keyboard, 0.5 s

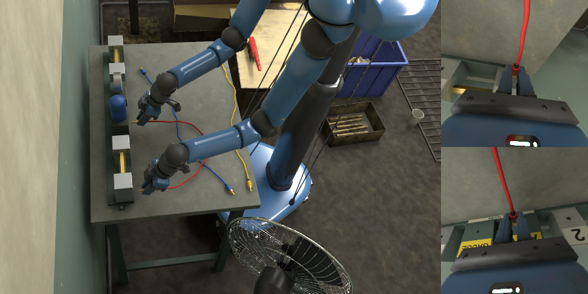R -150 1379 1013, -41 91 -6, 17 1 -99, 14. L -103 1382 723, -42 90 -7, 17 0 -99, 15. Base. Camera 1439, 9 83 55, 99 -11 0

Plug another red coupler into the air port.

R> a15 f3 s12 x14 L> a19 f3 w6 x15
